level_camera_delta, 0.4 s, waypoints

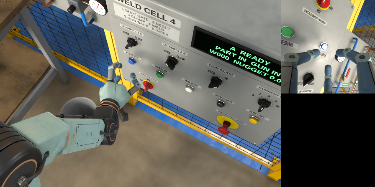R -99 847 461, 19 38 91, -97 -9 24, 43, tips 0 -30 145, 25 15 144, -26 15 144. Camera 1941, -4 91 42, 100 5 0

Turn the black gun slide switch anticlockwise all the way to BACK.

R632439419521532531513t500494502i506503502m494503502
